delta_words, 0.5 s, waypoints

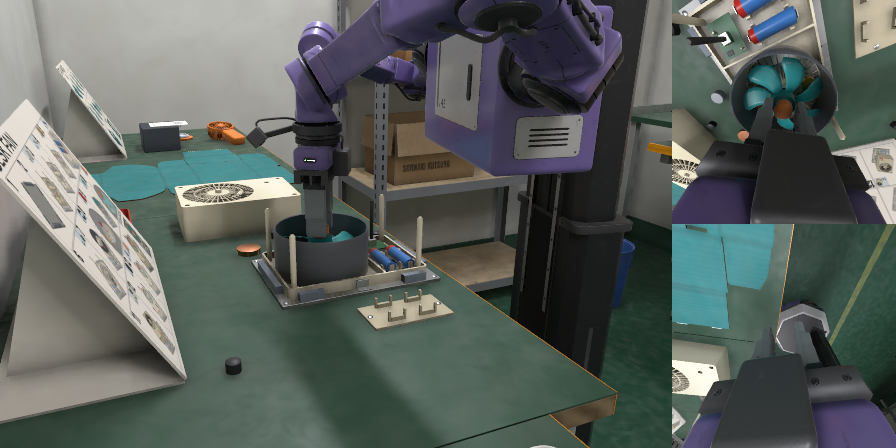R -42 245 1361, 0 100 0, 75 0 67, 31. L -27 280 817, 0 100 0, -20 0 -98, 32. Base. Camera 1163, 0 32 95, 100 1 0

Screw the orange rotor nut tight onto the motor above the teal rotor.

R right 0 tipaway 0 L right 0 ccw 69 B500500500
